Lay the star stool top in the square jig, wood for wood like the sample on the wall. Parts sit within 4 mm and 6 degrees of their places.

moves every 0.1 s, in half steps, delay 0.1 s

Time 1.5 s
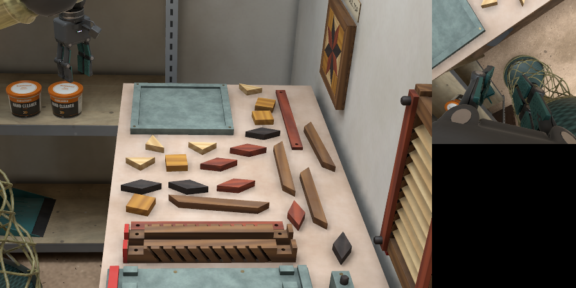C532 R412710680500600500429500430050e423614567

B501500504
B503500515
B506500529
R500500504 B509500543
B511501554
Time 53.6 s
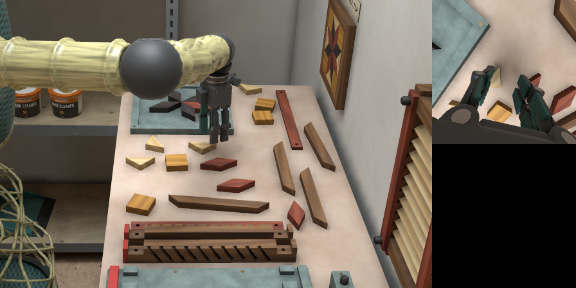C532 R505741654500600500548500412049e469646545

R514512429500482500500
R511516445500486500500
R507512467498490500500
R503508486498494500500
R502504496
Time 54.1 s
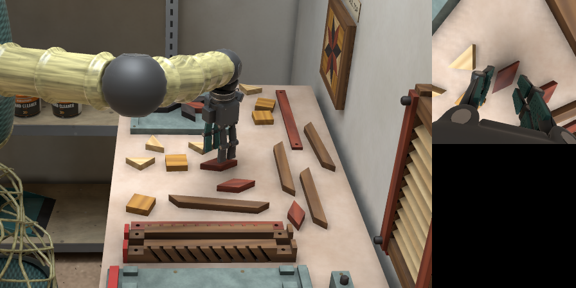C532 R508745641500600500559500419049e464648536

hold
R500498500
hold
R500500502
R500512502
R498522500
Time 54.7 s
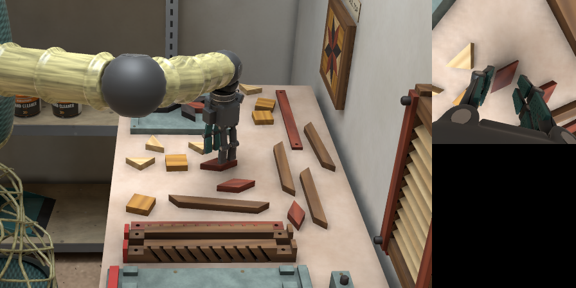C532 R508745641500600500559500419049e464648536

R498522500e504518504
R500516500
R500512500
hold
hold
